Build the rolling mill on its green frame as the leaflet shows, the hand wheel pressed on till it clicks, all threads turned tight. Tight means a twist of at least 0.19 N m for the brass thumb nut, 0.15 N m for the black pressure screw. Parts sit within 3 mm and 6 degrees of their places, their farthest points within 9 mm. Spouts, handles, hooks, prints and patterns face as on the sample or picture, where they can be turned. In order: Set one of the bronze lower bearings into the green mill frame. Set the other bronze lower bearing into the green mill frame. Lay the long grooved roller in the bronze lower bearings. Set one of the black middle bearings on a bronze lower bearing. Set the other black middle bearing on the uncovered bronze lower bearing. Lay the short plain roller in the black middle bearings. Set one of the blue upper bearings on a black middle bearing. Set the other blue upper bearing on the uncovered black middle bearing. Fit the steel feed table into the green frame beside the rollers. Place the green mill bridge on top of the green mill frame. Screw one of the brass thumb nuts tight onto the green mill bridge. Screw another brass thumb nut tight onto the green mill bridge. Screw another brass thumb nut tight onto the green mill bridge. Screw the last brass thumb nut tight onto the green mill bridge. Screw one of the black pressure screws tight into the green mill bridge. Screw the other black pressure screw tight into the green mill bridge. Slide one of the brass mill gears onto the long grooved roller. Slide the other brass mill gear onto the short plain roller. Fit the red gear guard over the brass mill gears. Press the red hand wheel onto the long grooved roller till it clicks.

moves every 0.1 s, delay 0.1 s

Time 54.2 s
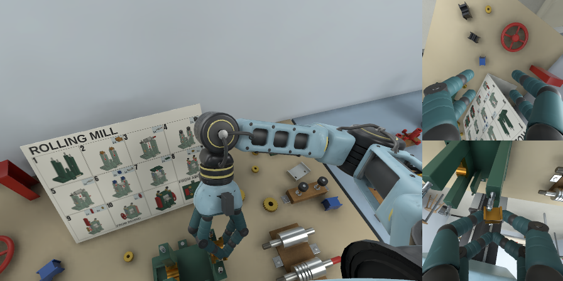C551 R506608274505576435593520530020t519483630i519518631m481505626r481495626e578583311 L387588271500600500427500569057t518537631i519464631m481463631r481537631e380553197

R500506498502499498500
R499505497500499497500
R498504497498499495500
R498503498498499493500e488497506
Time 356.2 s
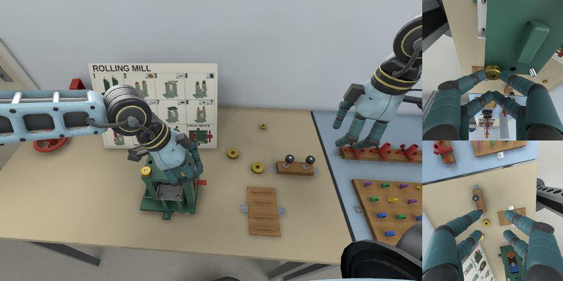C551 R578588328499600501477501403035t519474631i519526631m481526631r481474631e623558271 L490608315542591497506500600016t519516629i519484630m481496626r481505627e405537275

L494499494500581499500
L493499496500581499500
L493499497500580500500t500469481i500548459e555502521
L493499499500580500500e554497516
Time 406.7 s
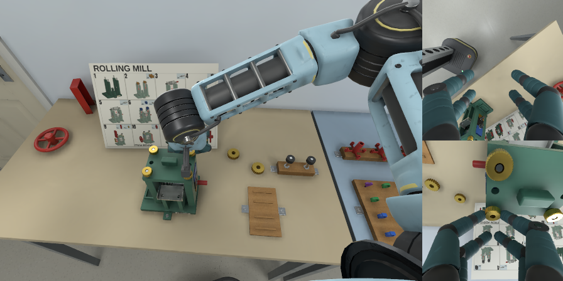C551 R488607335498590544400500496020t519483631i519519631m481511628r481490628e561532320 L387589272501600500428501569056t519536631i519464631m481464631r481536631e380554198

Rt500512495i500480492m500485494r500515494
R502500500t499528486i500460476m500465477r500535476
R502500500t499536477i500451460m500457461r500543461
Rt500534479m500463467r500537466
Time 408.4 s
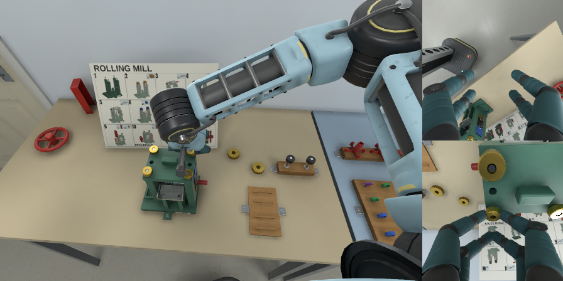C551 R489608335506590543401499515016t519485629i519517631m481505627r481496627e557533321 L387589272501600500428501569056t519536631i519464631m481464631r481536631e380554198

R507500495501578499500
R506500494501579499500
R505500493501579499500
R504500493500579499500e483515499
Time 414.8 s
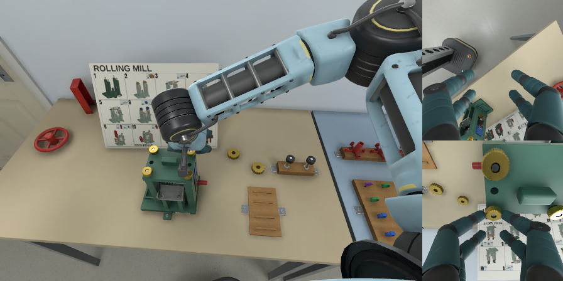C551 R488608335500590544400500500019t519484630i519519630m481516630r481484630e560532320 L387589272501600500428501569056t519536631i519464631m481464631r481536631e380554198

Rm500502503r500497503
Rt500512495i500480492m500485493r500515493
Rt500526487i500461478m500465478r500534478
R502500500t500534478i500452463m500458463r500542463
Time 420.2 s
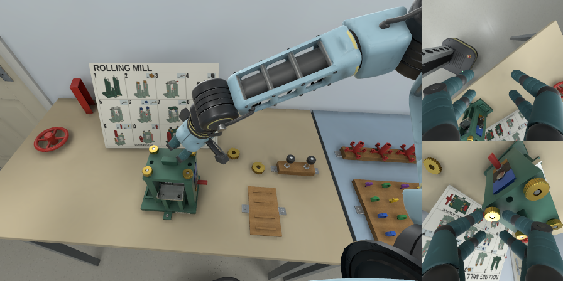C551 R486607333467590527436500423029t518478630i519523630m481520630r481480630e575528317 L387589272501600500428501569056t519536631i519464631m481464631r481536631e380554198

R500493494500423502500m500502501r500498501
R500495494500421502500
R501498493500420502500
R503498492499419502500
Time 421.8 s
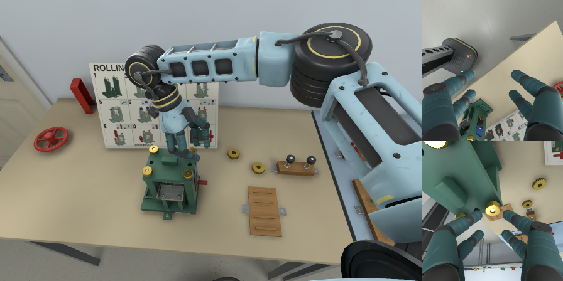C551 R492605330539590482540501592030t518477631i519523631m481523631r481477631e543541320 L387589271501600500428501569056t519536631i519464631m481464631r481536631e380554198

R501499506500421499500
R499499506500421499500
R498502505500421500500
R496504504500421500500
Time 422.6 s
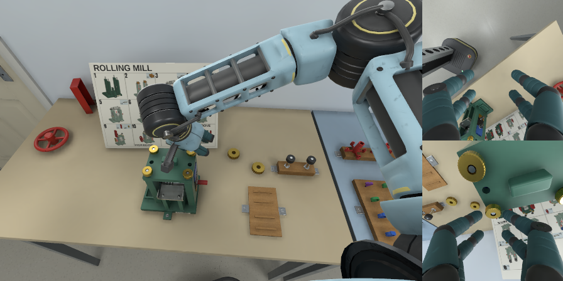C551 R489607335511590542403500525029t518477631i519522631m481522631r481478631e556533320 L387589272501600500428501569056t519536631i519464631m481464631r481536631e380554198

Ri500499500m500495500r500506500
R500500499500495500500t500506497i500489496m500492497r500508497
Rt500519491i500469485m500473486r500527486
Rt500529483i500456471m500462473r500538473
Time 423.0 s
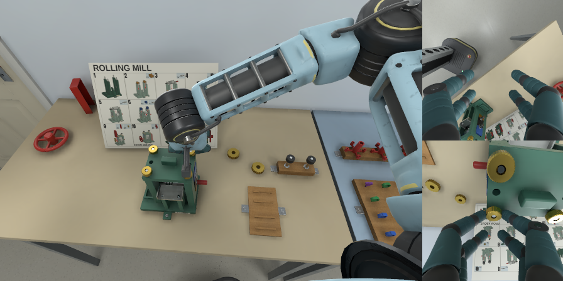C551 R488608335498590544400500496020t518484632i519520632m481514631r481486631e560532320 L387588272501600500428501569056t519536631i519464631m481464631r481536631e380554198

Rt500529483i500457471m500469477
Ri500458472m500472479r500528479
Rt500528484m500472480r500527480
hold
Rr500528480
hold
R501499499500503500500
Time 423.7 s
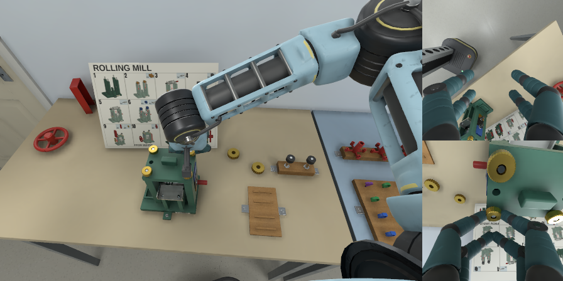C551 R488608335498590544400500496016t518486630i519518631m481505627r481495627e561532320 L387588271501600500428501569056t519536631i519464631m481464631r481536631e380554198

R503499499500521500500
R505499498500543500500t500527485i500459473m500473480r500527480
R506499497500561500500
R506499496500569500500m500473481r500527481
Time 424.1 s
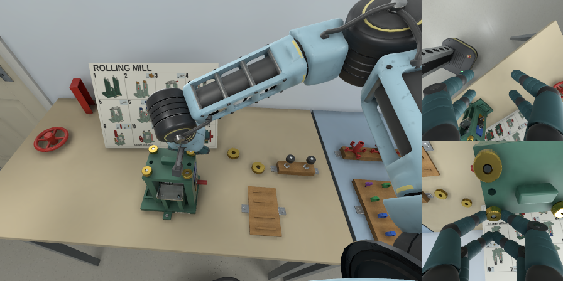C551 R489608335509590542402500522016t518486631i519518631m481505627r481495627e557532320 L387588272501600500428501569056t519536631i519464631m481464631r481536631e380554198

R506499495500573500500
R505499495500574500500
R505499494500575499500
R503499494500575499500
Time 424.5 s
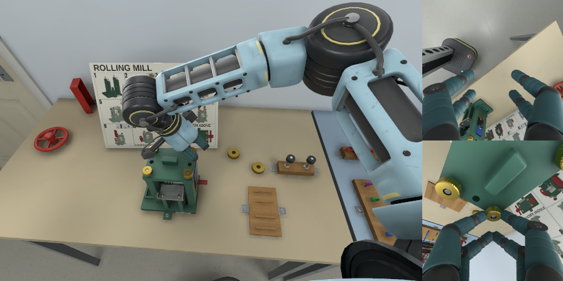C551 R492608333536590523447500585016t518485631i519518631m481505627r481495627e546536320 L387588272501600500428501569056t519536631i519464631m481464631r481536631e380554198

R502499493500575499500e487514500
R501499493501575499500e496513501
R500499494501575499500e504510502
R500499494500575500500
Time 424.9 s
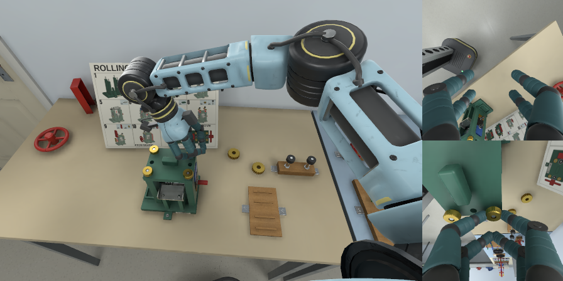C551 R492608330542590489526500597016t518485631i519518631m481505627r481495627e542541320 L387589272501600500428501569056t519536631i519464631m481464631r481536631e380554198

R499499495500575500500
R498499496500575500500
R497499497500575500500
R497499498499573500500e544500502
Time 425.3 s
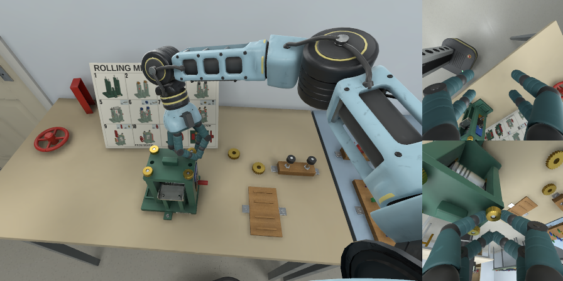C551 R490608328521590462588500548016t518485631i519518631m481505627r481495627e548544321 L387589271501600500428501569056t519536631i519464631m481464631r481536631e380554198

R499499499499555500500
R501499499499533500500
hold
Rm500472480r500528480
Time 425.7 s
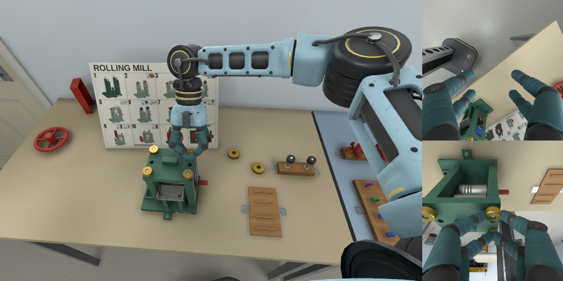C551 R488608327497590456600500494016t518485631i519517631m481505627r481495627e559544322 L387589271501600500428501569056t519536631i519464631m481464631r481536631e380554198

Rt501529484m500472479r500528479
hold
R503499499500501500500
R503499499500509500500
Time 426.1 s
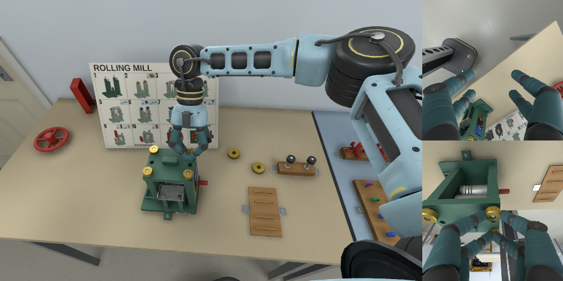C551 R488608327496590456600500491016t519485631i519517631m481505627r481495627e560544322 L387589271501600500428501569056t519536631i519464631m481464631r481536631e380554198

R502499499500518500500
R501499500500526500500
R501499500500530500500
R501499500500532500500
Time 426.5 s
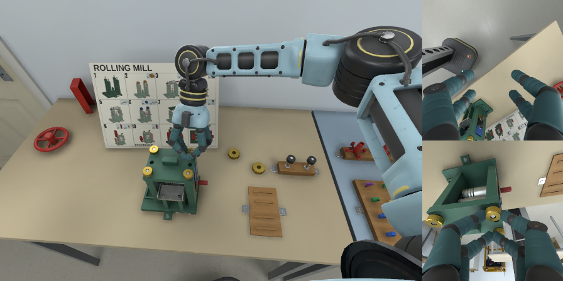C551 R487608327488590457596500472016t519485631i519517631m481505627r481495627e563544322 L387589271501600500428501569056t519536631i519464631m481464631r481536631e380554198

R501499500500532500500
R501499500500532500500
R501499500500532500500
R501499500500532500500e518491495
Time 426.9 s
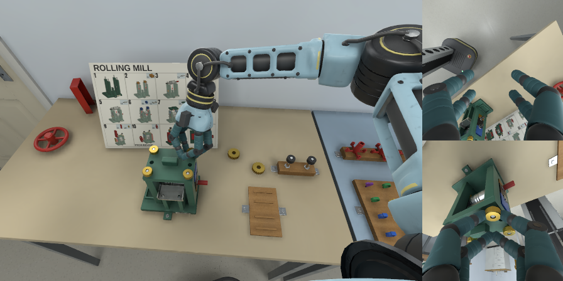C551 R486608328475590464581500441016t519485631i519517631m481505627r481495627e570543321 L387589271501600500428501569056t519536631i519464631m481464631r481536631e380554198

R502499501500532500500
R502499501500532500500
R502499501500532500500
R502499501500532500500
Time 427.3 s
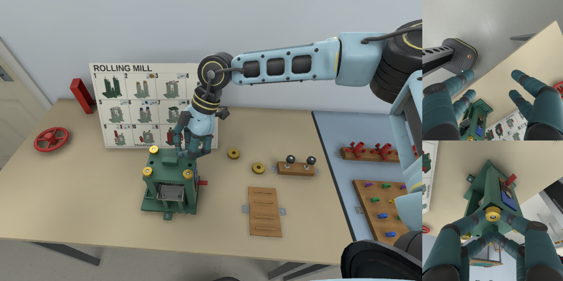C551 R485608329464590475556500417016t519485631i519517631m481505627r481495627e576540319 L387589271501600500428501569056t519536631i519464631m481464631r481536631e380554198

R502499501500532500500
R502499501500532500500
R502499501500532500500e504481494
R503499501500532500500
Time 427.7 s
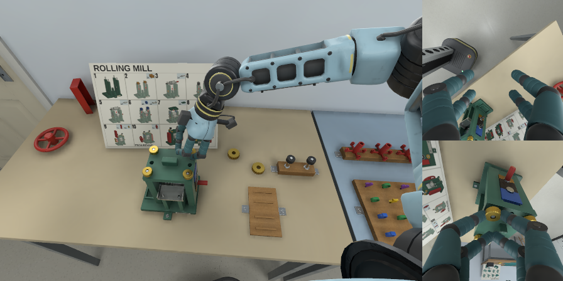C551 R485608330458590489525500403016t519485631i519517631m481505627r481495627e579537318 L387589271501600500428501569056t519536631i519464631m481464631r481536631e380554198

R503499501500532501500
R503499501500533501500
R503499501500533500500
R503499501500532500500e493488498
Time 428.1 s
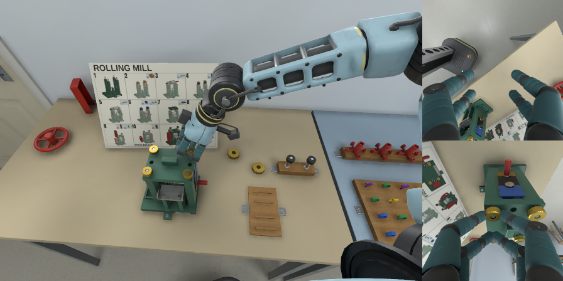C551 R485608332456590504490500401016t518485631i519517631m481505627r481495627e579530316 L387589271501600500428501569056t519536631i519464631m481464631r481536631e380554198

R503499501500532500500
R503499501500533500500
R503499501500532500500
R502499501500527500500
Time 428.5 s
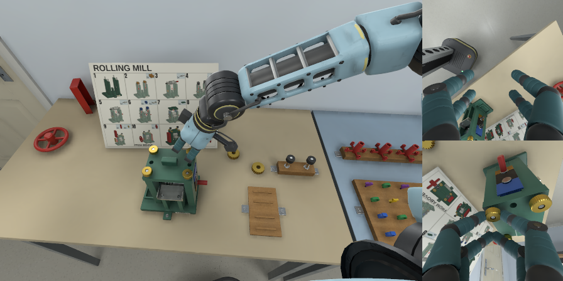C551 R485608333461590518457500410016t517484631i519517631m481505627r481495627e576526315 L387589271501600500428501569056t519536631i519464631m481464631r481536631e380554198

R502499501500521500500e493502503
R501500499500493500500e503502500
hold
hold
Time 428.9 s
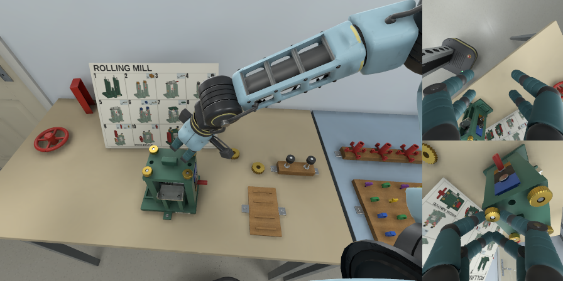C551 R485608333463590523447500415016t517484631i519517631m481505627r481495627e574525316 L387589272501600500428501569056t519536631i519464631m481464631r481536631e380554198

hold
hold
R502499499500505500500t501529485i500461475m500473481r500527481
R502499500500508500500
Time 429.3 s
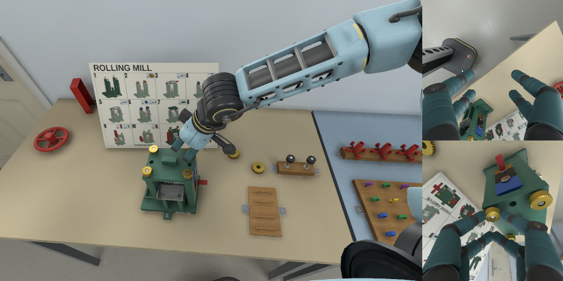C551 R485608333462590520453500412016t518484631i519517631m481505627r481495627e575525315 L387589272501600500428501569056t519536631i519464631m481464631r481536631e380554198

R502500500500508500500
Rt502528485i499462476m500474482r500526482
hold
R501499499500502501500
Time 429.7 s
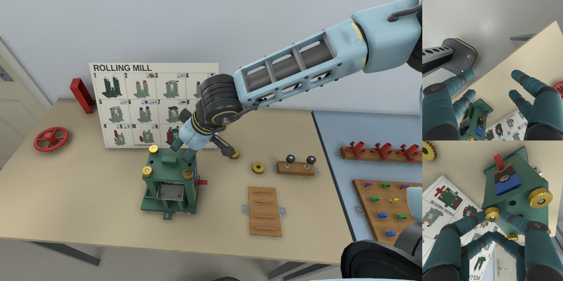C551 R485608333463590523448500415017t517484631i519517631m481505627r481495627e574525315 L387588272501600500428501569056t519536631i519464631m481464631r481536631e380554198

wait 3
Rt501522490i499470484m500480487r500520487
Rt501508497i500489496m500493496r500507496
Rt500499500i500501500m500501500r500499500
Rt500497500i500503500m500503500r500497500
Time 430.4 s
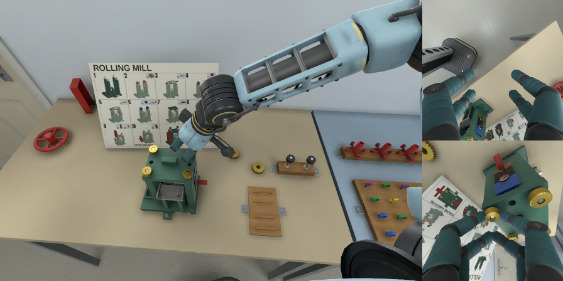C551 R485608333463590523447500415018t517483631i519517631m481506627r481494627e574525315 L387588272501600500428501569056t519536631i519464631m481464631r481536631e380554198

Rt500496500i500505500m500505500r500495500
R502500500t501492499i500510500m500513502r500487502
Ri500508500m500514503r500486503
Rt501496500i500503500m500512503r500487503
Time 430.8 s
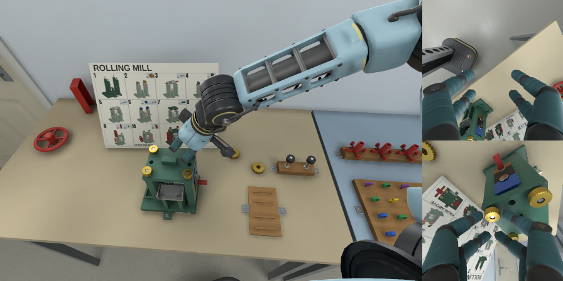C551 R485608333463590523447500415032t517476631i519524631m481514628r481486628e574524315 L387588272501600500428501569056t519536631i519464631m481464631r481536631e380554198

Rt501500500i500499500m500508502
Rr500495501
hold
hold
Rm500501500
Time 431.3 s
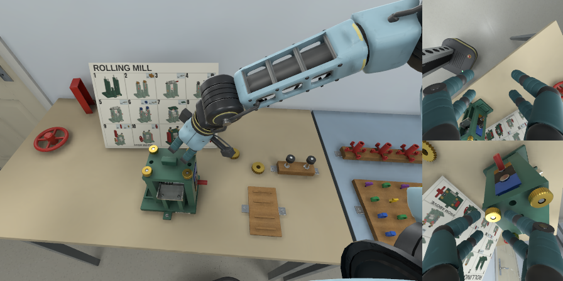C551 R485608333463590523446500416034t519475631i519525631m481524631r481475631e574525315 L387588272501600500428501569056t519536631i519464631m481464631r481536631e380554198

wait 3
R501489499t500498500i500502500m500502500r500497500
R504479499500500499500
R519471501500496497500m500502500r500498500
R537470504500492495500
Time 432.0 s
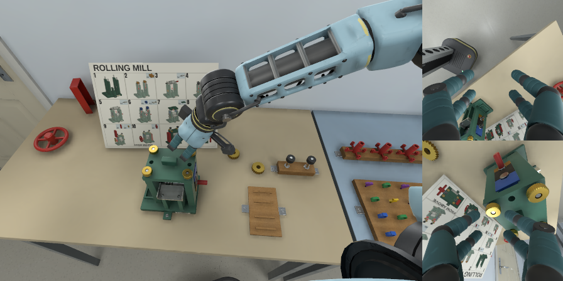C551 R486605333463590523447500415037t519473631i519526631m481526631r481473631e575524315 L387589272501600500428501569056t519536631i519464631m481464631r481536631e380554198

R555477507500487493500
R568487509499485491500
R575495510499483490500e558525474
R576499510498482490500e556532472
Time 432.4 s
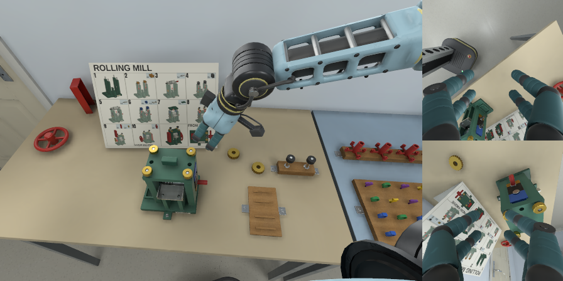C551 R502598336467593519458504409038t519473631i519527631m481527631r481473631e589524309 L387588272501600500428501569056t519536631i519464631m481464631r481536631e380554198

R577505510498482490500e550537471
R576511510498481489500
R575520510498481489500
R572528509498480489500
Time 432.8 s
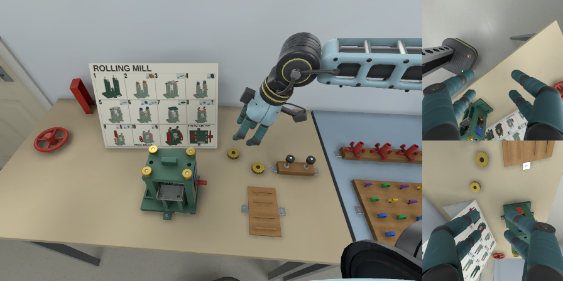C551 R526600340474596511478506403038t519473631i519527631m481527631r481473631e606535300 L387589272501600500428501569056t519536631i519464631m481464631r481536631e379554198

R567538509498480489500
R562546508497480490500e515526485
R556554507497481490500
R551558506497482491500
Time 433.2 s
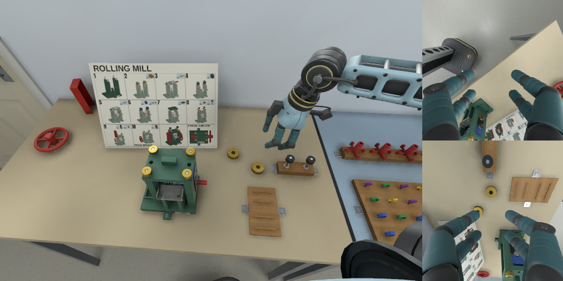C551 R546611343482598504500504400038t519473631i519527631m481527631r481473631e614544293 L387589272501600500428501569056t519536631i519464631m481464631r481536631e379554198

R543554505497484492500
R535546503498486493500
R523530501499491495500
R513516500
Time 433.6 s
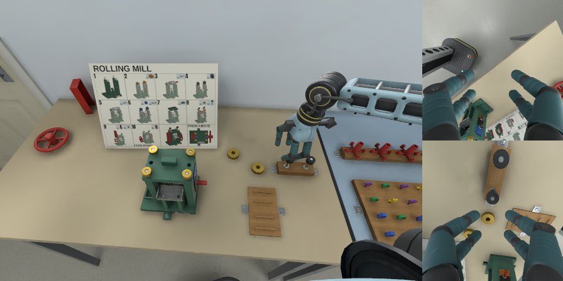C551 R559628345490599499517500402038t519473631i519527631m481527631r481473631e614549292 L387589272501600500428501569056t519536631i519464631m481464631r481536631e379554198

hold
hold
hold
hold
hold
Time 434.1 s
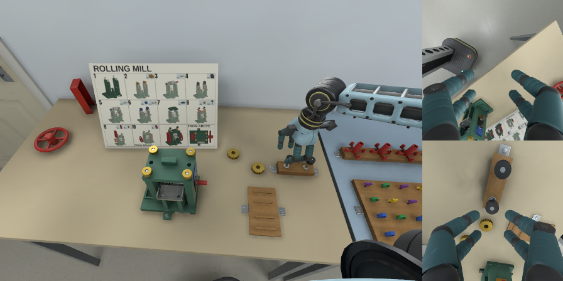C551 R562631345492600498520500402038t519473631i519527631m481527631r481473631e614549293 L387589272501600500428501569056t519536631i519464631m481464631r481536631e379554198

hold
R499500499
hold
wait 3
R499509499
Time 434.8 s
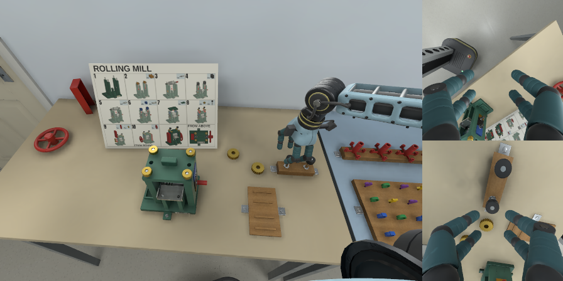C551 R561631345492600498520500402038t519473631i519527631m481527631r481473631e614549293 L387589272501600500428501569056t519536631i519464631m481464631r481536631e379554198

R498519499500499500500
R498525499
R499524498
R500517499
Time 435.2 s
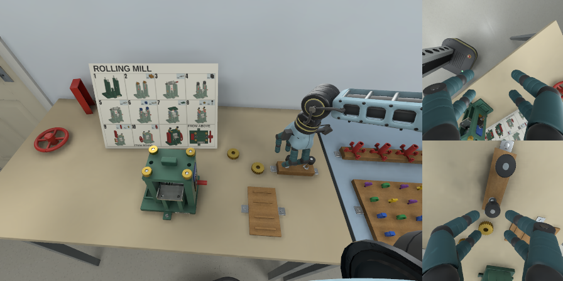C551 R561636345492600498521500402038t519473631i519527631m481527631r481473631e613550295 L387589272501600500428501569056t519536631i519464631m481464631r481536631e379554198

Rt500506500i500494500m500495500r500506500
Rt500512500i500488500m500488500r500512500
Rt500512500
Rt500504499i500494499m500494499r500506499
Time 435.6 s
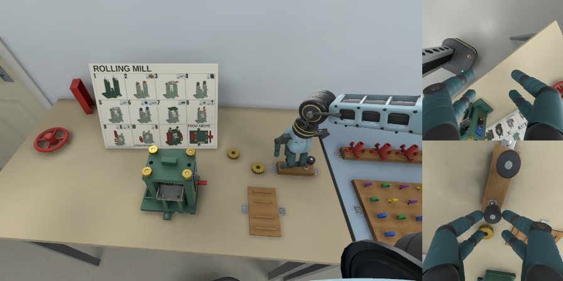C551 R561640345492600498521500402023t519481631i519520631m481520631r481480631e612551296 L387589272501600500428501569056t519536631i519464631m481464631r481536631e379554198

Rt500507497i500487495m500488496r500512496
Rt500513494i500478490m500481491r500519491
Rt500515494i500477490m500481491r500519491
Rt500516494i500476489m500486493r500514493
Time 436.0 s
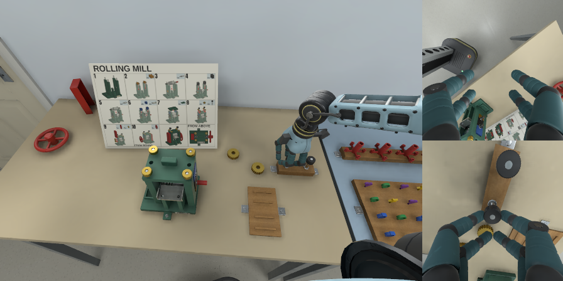C551 R561640345492600498521500402019t519483630i519518630m481506627r481494627e612551296 L387589272501600500428501569056t519536631i519464631m481464631r481536631e379554198

Rm500489495r500511495
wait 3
R500491499
R500482499
R499469498500498500500
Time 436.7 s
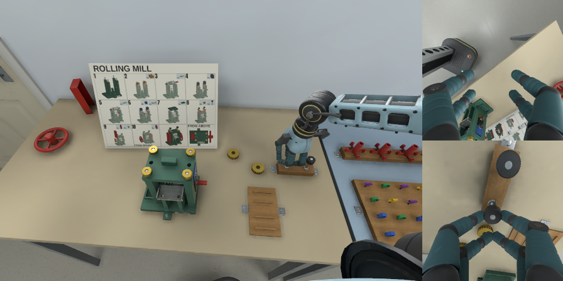C551 R561639345492600498521500402018t519483630i519518630m481506627r481494627e612551296 L387589272501600500428501569056t519536631i519464631m481464631r481536631e379554198

R497460498500494500500
R489452497502480500500
R481448496503466500500
R475446495504455499500
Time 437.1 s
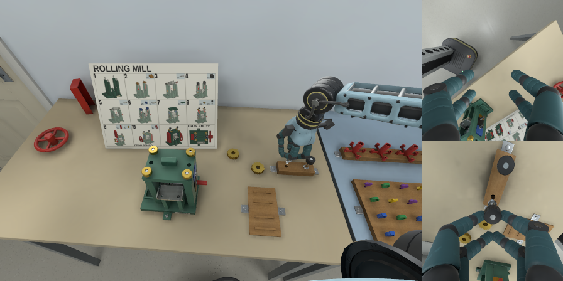C551 R559628345492600498527501404018t519483630i519518631m481506627r481494627e614549293 L387589272501600500428501569056t519536631i519464631m481464631r481536631e379554198

R472445495504449499500
R471445495504447499500
R471445494504447499500
R471446494504447499500
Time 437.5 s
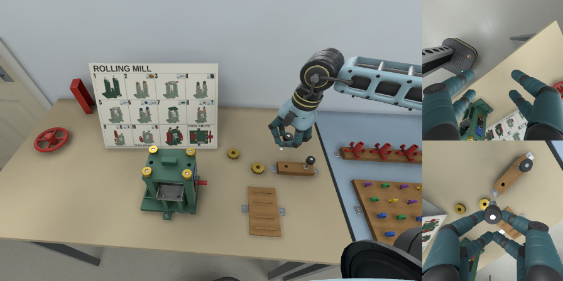C551 R551611344493600499571504430018t519483630i519518631m481506627r481494627e613546295 L387589272501600500428501569056t519536631i519464631m481464631r481536631e379554198

R471446494504447499500e485479514
R471446494504447499500
R470446494504447498500
R469448494504446498500
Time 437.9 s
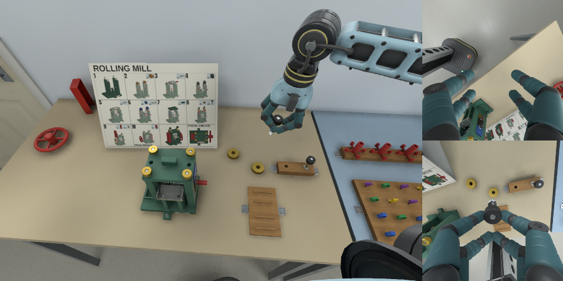C551 R542594342495600501598505481018t519483630i519518631m481506627r481494627e608540299 L387589272501600500428501569056t519536631i519464631m481464631r481536631e379554198

R467453493504446498500
R461464492503446498500
R454475491503447498500e464481522
R447487491502447497500e460482523
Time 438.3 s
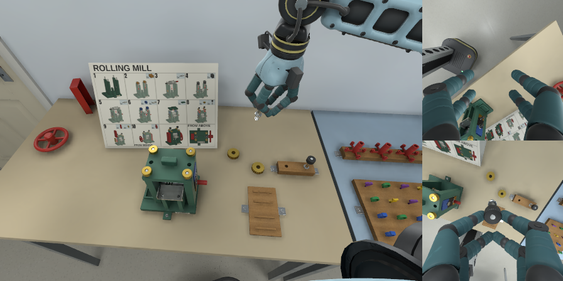C551 R531578340497600503592502539018t519483630i519518631m481506627r481494627e601533304 L387589272501600500428501569056t519536631i519464631m481464631r481536631e379554198

R443494490502447497500
R441498489502447497500
R440499489502447497500
R440499489502447497500
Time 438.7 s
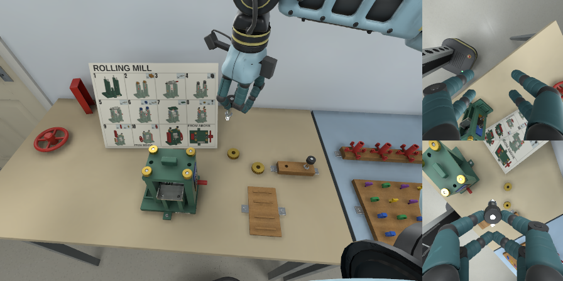C551 R514575337499600503555498584018t519483630i519518631m481506627r481494627e587528312 L387589272501600500428501569056t519536631i519464631m481464631r481536631e380554198

R440500489502446497500e445495515
R440500489501446497500
R440500489501446497500
R441501489501447497500
